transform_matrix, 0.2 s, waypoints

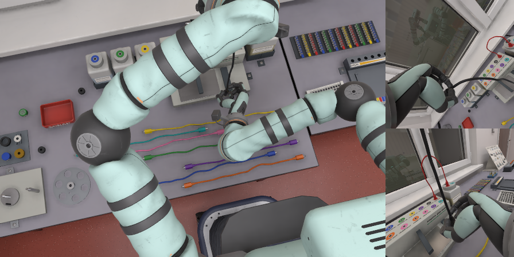R 522 47 882, 77 36 -53, 42 -91 0, 5, tips 14 27 90, 15 52 91, 5 37 62. L 531 115 1225, 0 25 -97, -100 -1 -1, 0, tips 14 -31 90, 16 -46 92, 6 -38 53. Base. Camera 190 215 1801, 25 -6 -97, -22 -98 0
right matrix: 0.484 0.419 0.769 0.522 0.221 -0.908 0.356 0.047 0.847 -0.002 -0.532 0.882; gripper: 0.005; thumb: 0.014 0.027 0.090; index: 0.015 0.052 0.091; middle: 0.005 0.037 0.062
left matrix: 0.006 -1.000 0.004 0.531 -0.968 -0.005 0.250 0.115 -0.250 -0.005 -0.968 1.225; gripper: 0.000; thumb: 0.014 -0.031 0.090; index: 0.016 -0.046 0.092; middle: 0.006 -0.038 0.053
base: 0.000 0.000 0.000

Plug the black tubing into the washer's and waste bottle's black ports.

right matrix: 0.483 0.419 0.769 0.522 0.221 -0.908 0.356 0.047 0.847 -0.002 -0.532 0.882; gripper: 0.004; thumb: 0.014 0.029 0.090; index: 0.015 0.050 0.091; middle: 0.005 0.036 0.062
left matrix: 0.007 -1.000 0.004 0.531 -0.968 -0.005 0.250 0.115 -0.250 -0.006 -0.968 1.225; thumb: 0.015 -0.036 0.088; index: 0.017 -0.041 0.090
